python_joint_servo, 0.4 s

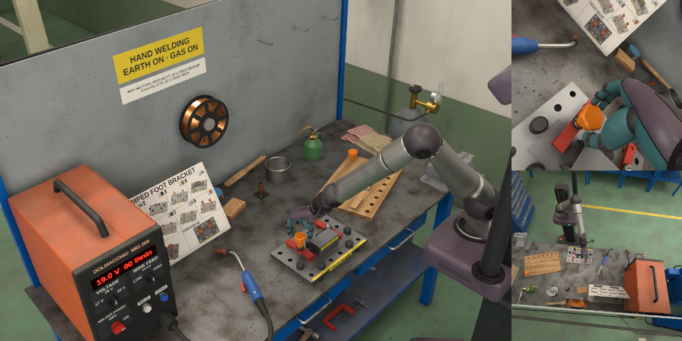R joints -59 42 -25 100 -6 8 35, 509 335 106, -1 -1 -100, 97 26 -1, 46, tips 15 17 125, 24 77 125, 6 77 125, -9 40 66, -21 39 59. Torso joints 746. Base. Camera -437 1335 1332, 63 -54 -57, -67 -74 -5
arm.servo_j([-1.031, 0.738, -0.436, 1.744, -0.100, 0.143, 0.613])
arm.gripper.move(0.046)
arm.move_thumb(0.015, 0.017, 0.125)
arm.move_index(0.024, 0.077, 0.125)
arm.move_middle(0.006, 0.077, 0.125)
arm.move_ring(-0.009, 0.040, 0.066)
arm.move_little(-0.021, 0.039, 0.059)
torso.move(0.746)
base.move(0.000, 0.000, 0.000)

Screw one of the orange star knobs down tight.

arm.servo_j([-0.368, 0.707, 0.270, 1.743, -0.149, 0.085, -0.122])
arm.gripper.move(0.045)
arm.move_thumb(0.015, 0.016, 0.124)
arm.move_middle(0.006, 0.078, 0.125)
arm.move_ring(-0.010, 0.041, 0.065)
arm.move_little(-0.021, 0.039, 0.058)
